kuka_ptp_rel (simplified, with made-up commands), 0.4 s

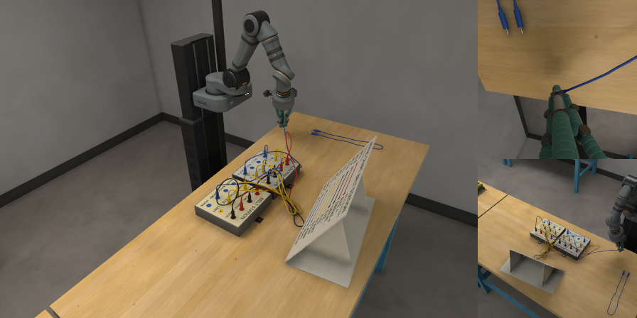R joints 15 -10 20 131 -143 -49 124, 435 24 72, -17 29 -94, 67 -67 -33, 14. Torso joints 764. Base. Camera 1163 -1201 832, -53 64 -56, 79 61 -5

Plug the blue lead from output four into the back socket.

PTP_REL {A1 2.29, A2 -2.34, A3 -7.68, A4 -10.64, A5 -5.05, A6 -9.18, A7 4.46}
GRIP(0.0)
